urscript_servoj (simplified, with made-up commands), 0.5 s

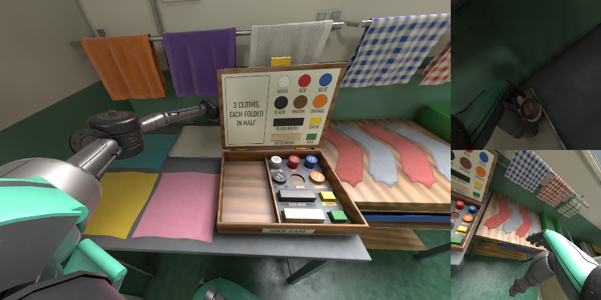R joints 50 113 -18 122 104 -69 24, 404 -377 339, 0 0 -100, 100 0 0, 96, tips 15 -12 123, 21 106 124, 4 106 125, -13 107 122, -28 104 102. L joints 85 42 -91 55 67 -38 43, 721 342 33, 10 -11 -99, -96 -27 -7, 43, tips 15 -7 125, 15 -87 126, 6 -43 74, -10 -40 66, -21 -39 59. Torso joints 234. Base. Head 26 35. Camera 138 38 491, 65 36 -67, 43 -90 -6
right: servoj([0.8802, 1.9736, -0.3113, 2.1276, 1.8228, -1.1968, 0.4259])
right: rq_move(0)
right: set_thumb([0.015, -0.012, 0.123])
right: set_index([0.021, 0.106, 0.124])
right: set_middle([0.004, 0.106, 0.125])
right: set_ring([-0.013, 0.107, 0.122])
right: set_little([-0.028, 0.104, 0.102])
left: servoj([1.4787, 0.7277, -1.5927, 0.9522, 1.1615, -0.6696, 0.7530])
left: rq_move(140)
left: set_thumb([0.015, -0.007, 0.125])
left: set_index([0.015, -0.087, 0.126])
left: set_middle([0.006, -0.043, 0.074])
left: set_ring([-0.010, -0.040, 0.066])
left: set_little([-0.021, -0.039, 0.059])
set_torso([0.234])
set_base([0.000, 0.000, 0.0000])
set_head([0.4511, 0.6189])

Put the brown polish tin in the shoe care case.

right: servoj([0.8810, 1.9741, -0.3115, 2.1283, 1.8232, -1.1968, 0.4261])
left: servoj([1.4674, 0.7029, -1.5885, 0.9136, 1.1700, -0.6568, 0.7369])
left: rq_move(168)
left: set_thumb([0.015, -0.010, 0.125])
left: set_index([0.015, -0.083, 0.126])
left: set_middle([0.007, -0.043, 0.074])
left: set_ring([-0.010, -0.041, 0.066])
left: set_little([-0.021, -0.039, 0.060])
set_base([0.000, 0.000, -0.0001])
